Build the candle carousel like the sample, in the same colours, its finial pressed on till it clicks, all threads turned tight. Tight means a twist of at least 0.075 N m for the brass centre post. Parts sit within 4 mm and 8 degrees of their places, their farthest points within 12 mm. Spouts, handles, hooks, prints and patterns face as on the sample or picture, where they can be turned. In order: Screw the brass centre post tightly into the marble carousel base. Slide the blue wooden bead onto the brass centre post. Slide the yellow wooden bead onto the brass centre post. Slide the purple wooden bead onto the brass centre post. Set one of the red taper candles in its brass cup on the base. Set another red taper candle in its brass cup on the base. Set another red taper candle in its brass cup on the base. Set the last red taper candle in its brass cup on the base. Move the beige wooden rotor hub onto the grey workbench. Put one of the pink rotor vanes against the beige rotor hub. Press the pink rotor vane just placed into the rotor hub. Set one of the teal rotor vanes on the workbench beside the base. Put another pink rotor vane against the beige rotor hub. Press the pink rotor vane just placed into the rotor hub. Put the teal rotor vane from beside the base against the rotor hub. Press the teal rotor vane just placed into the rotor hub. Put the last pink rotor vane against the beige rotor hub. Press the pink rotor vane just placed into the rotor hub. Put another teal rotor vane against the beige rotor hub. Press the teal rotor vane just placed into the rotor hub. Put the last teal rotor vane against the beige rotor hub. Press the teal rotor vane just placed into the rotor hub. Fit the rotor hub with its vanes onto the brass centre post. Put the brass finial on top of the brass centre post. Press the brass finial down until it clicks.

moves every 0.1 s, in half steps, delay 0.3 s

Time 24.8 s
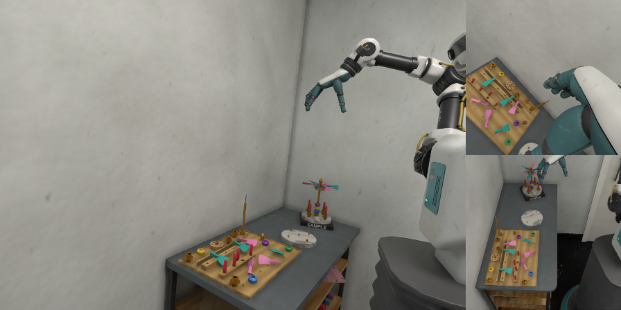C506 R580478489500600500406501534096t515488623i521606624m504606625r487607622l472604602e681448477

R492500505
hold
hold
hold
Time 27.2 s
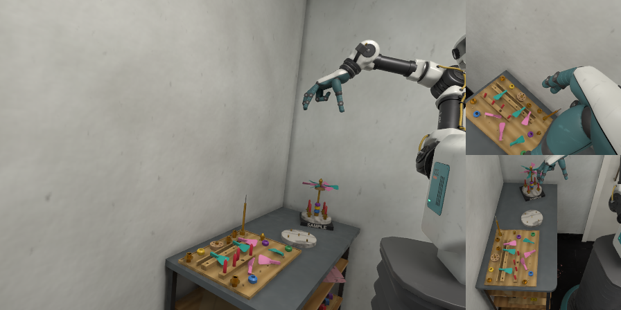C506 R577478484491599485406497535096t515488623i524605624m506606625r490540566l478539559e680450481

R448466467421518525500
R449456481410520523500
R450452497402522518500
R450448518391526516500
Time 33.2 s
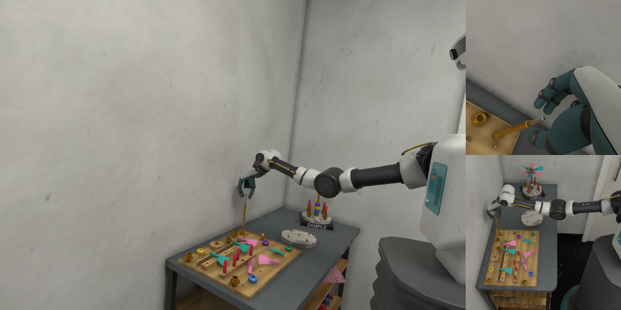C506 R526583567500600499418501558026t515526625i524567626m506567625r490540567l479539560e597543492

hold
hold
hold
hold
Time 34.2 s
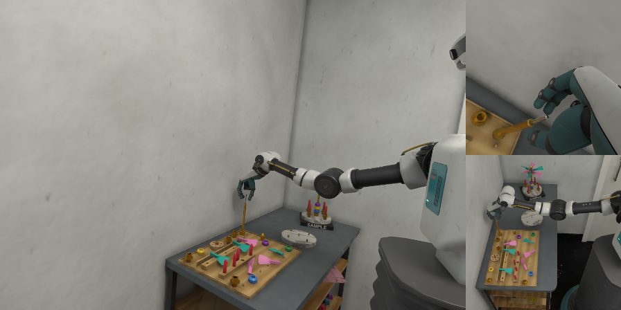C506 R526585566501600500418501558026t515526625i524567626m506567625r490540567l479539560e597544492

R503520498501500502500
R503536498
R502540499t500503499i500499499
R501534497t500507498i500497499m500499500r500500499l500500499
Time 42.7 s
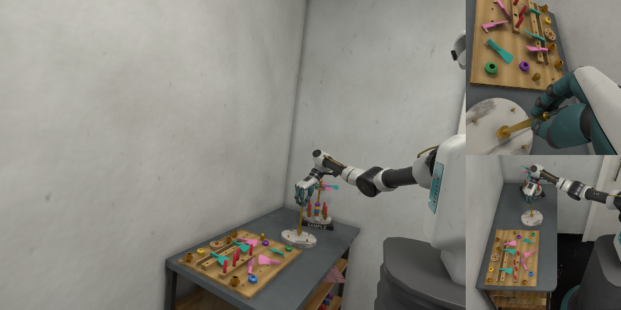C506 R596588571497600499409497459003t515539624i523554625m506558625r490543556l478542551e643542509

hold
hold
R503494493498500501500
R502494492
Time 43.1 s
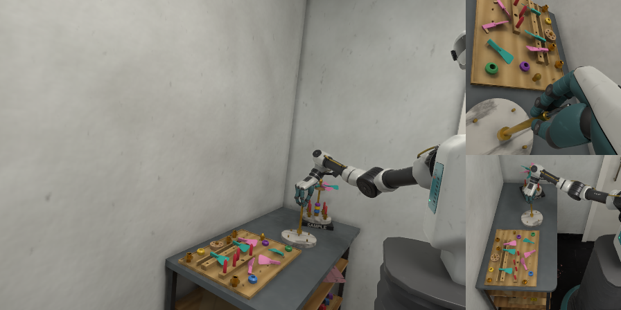C506 R596588571497600499409497459002t515539624i524553625m506558625r490543556l478542551e644542509

hold
R502496492
R503500493
R503502493
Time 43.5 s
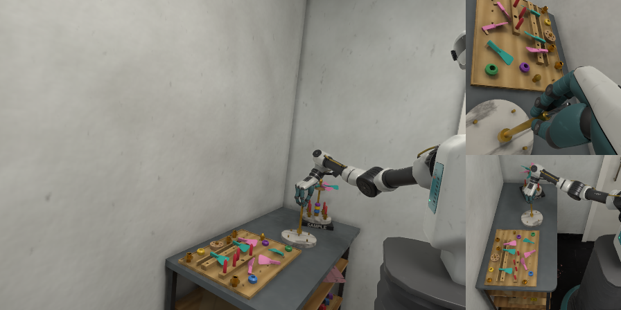C506 R596588570497600498409496459002t515539624i524553625m506558625r490543556l478542551e644542509

R501504494
R501506494
hold
R503496493
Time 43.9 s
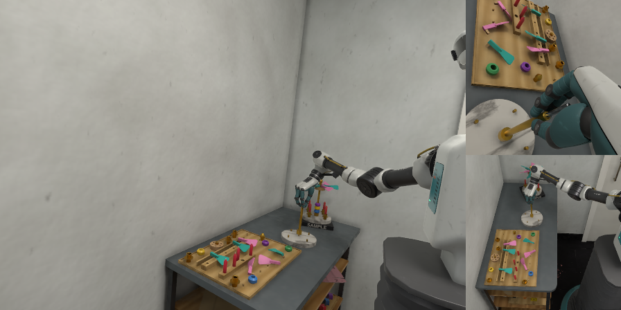C506 R596589570497600498409496459002t515539624i524553625m506558625r490543556l478542551e644543509

R503494493
hold
Rt500510497i499497499m500492496
R497496495503500498500t501516494i498494498m500489495
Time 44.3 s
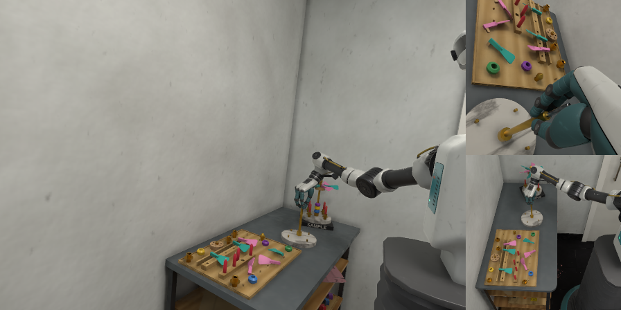C506 R596590570497600498409496458002t515539624i524553625m506558625r490543556l478542551e643543509

R495500496506504494500t501517493i498494497m500489494
R498500497503522493500m500488494
R499498496501542497500t500518493i499495498
R499496496500552500500
R501498494500558500500m499489495
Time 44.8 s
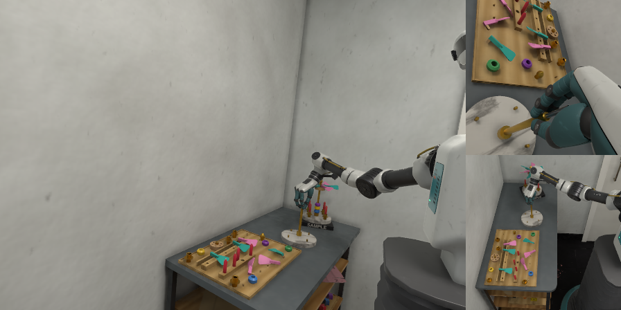C506 R596591571499600499409499460001t516539624i523552625m506557625r490543556l478542551e643544509

R499498496500566500500
R499498496500576500500
R499498496501578502500
R499496496501576502500
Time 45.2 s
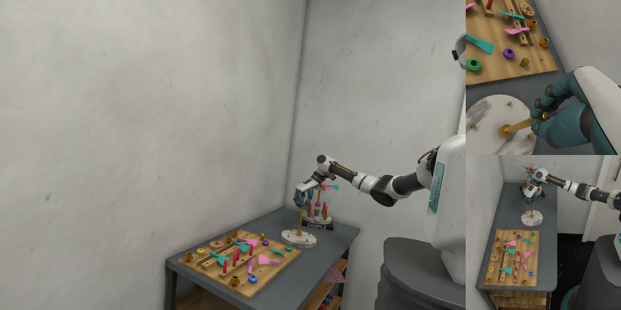C506 R596591571501600500400501493001t515538624i524551624m507558625r490543556l478542551e659549506

R501498497498578501500
R499498498498582501500
R501498497500590500500
R501498497500596500500
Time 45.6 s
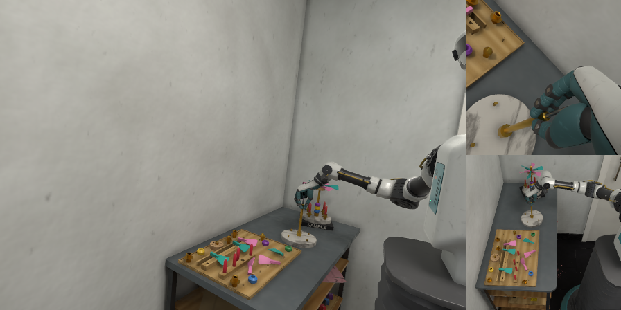C506 R596591570500600500411500546001t515539624i524551624m506558625r490543556l478542551e674550504

R502498499499602498500
R502496499499604498500i498496498m499487493
R502496499501604497500
R503496498501602497500
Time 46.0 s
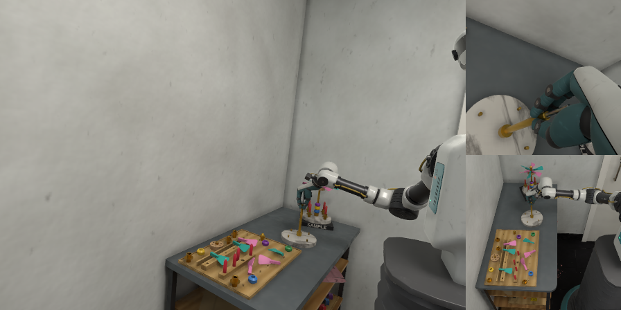C506 R596591570499600500455500590000t515540624i524552625m506558625r490543556l478542551e669561498

R506496498501602497500
R508496497499600498500
R507496496499600498500
R507496496501588497500
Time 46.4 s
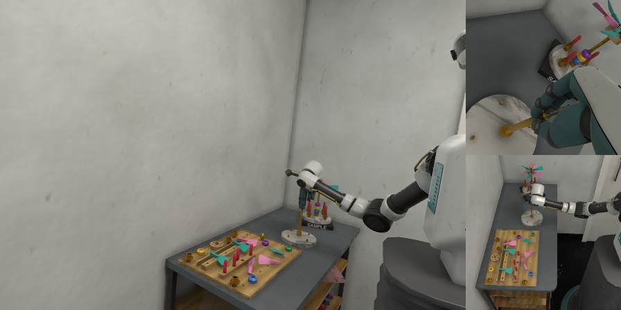C506 R595591570499600500529500596001t515540624i523553625m505558625r490543556l478542551e642570491

R507496496501572497500
R508496495500562500500
R508498495500554500500t500512496i499496499m500492496
R507498493500536500500t500503499i500499500m500498499
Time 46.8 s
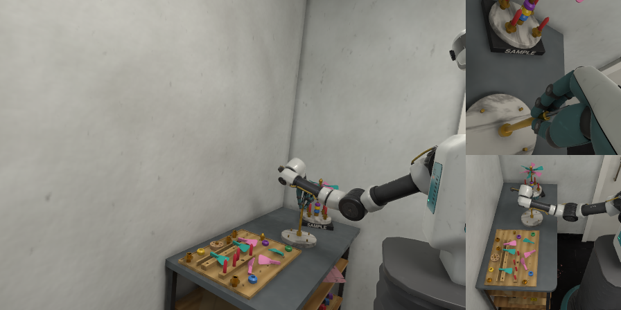C506 R595591571499600500584500554000t515540624i523553625m505558625r490543556l478542551e620560491

Rt500499500i500501500m500501500
R506498494498482501500t500497500i500504500m500504500
R507500496498458501500
R508498495500446500500
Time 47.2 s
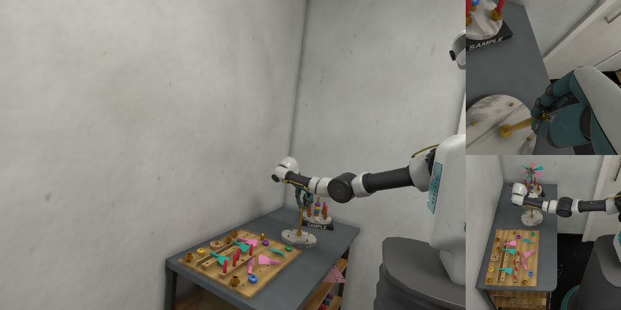C506 R595591571500600501598500520001t515539624i524553625m505558624r490543556l478542551e610546494

R507498493500438500500m500499500
R503498498500422500500i499499499m500497500
R502498499500410500500i499498499
R502498499500400500500i499497499
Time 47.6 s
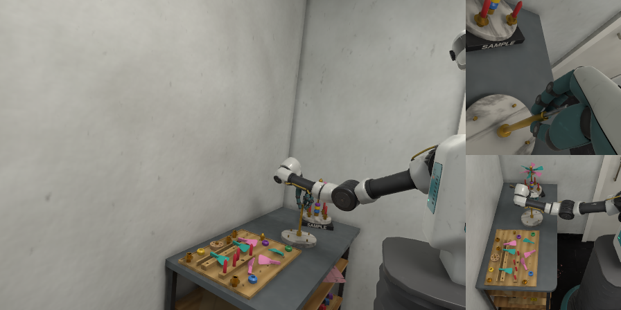C506 R595591570500600500591500540009t515535624i524558625m505561624r490543556l478542551e616556492

R502496499500396500500
R501496497500394500500
R501496497501394502500i499496499
R502496496499394503500
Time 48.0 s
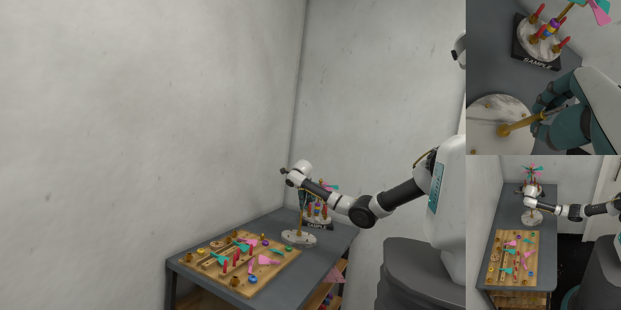C506 R596591570500600500551500586008t515536624i524559625m505558624r490543556l478542551e633568490

R501494494498396501500
R499494496498398501500i500496498
R499494496499404503500
R501494497499412503500i500496498
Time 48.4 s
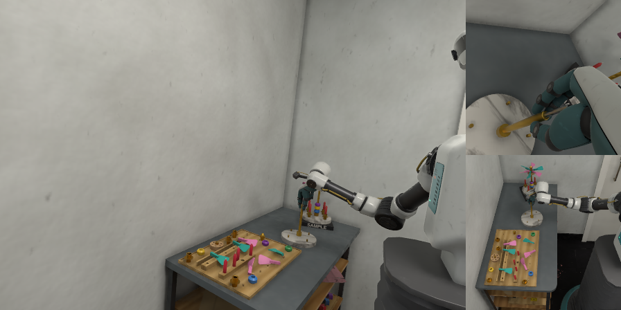C506 R596591571501600500478500598008t515535624i523558625m505558624r490543556l478542551e660566495

R501494497499418503500
R500494500499422503500i499497499
R500494500499424503500
R499494498500422500500i499498500
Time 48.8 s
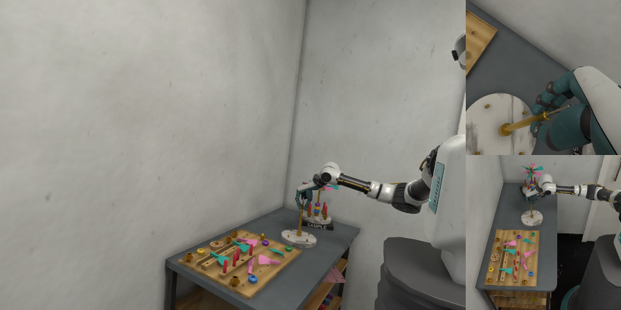C506 R596591570501600500421501561007t515536624i524556624m505559625r490543556l478542551e674552502

R501494497500428500500t500504500i500504501m501502500r500497510l501497508
R501496497500438500500
R501496497503444501500t500504499i500502501m501499500
R499496496503446501500t500510496i499496499m500495498r500501500l500500501
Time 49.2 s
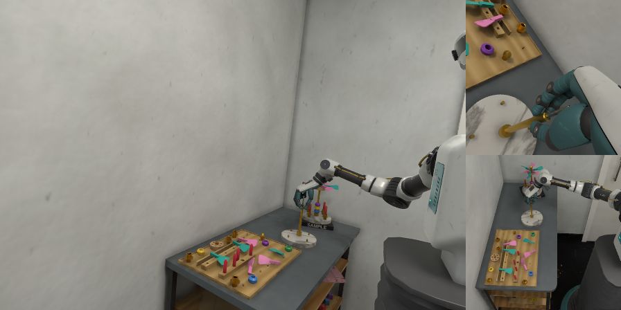C506 R596591570500600500400500509007t515536624i523555624m505559625r490543556l478542551e665550506

R499496496500460500500t501517493i499491498m500491497r500500497l501500497
R498496494499480498500t501517493i499492497r500500497
Rt500518493m500492497r500500497l501501497
Rr500500497l501500498
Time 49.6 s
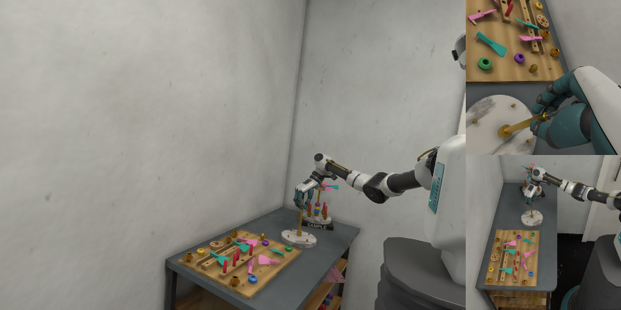C506 R596591571499600500406499466006t516538624i523557625m506559625r490540565l479539559e647546508

Rm499493497l500500498
R499496496502516499500i499496499r500500497l500500498
R499496496502536499500l500500498
R499496496503550501500
